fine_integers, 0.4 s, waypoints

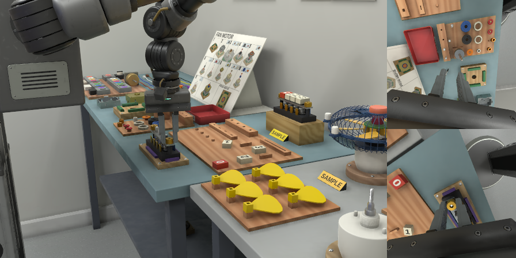R 337 -81 923, 0 0 -100, -98 19 0, 19. L 450 350 1073, 0 0 -100, -95 31 0, 24. Base. Camera 69 -1175 1274, 28 92 -28, 95 -30 -3
33689,-8144,92283,-19952,24240,26,1949,45039,35000,107345,18482,-25395,-79,2369,0,0,0

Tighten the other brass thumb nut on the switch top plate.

33731,-8107,92291,-15422,27333,-25,0,45035,35046,107361,18382,-25430,-54,2369,0,0,-4
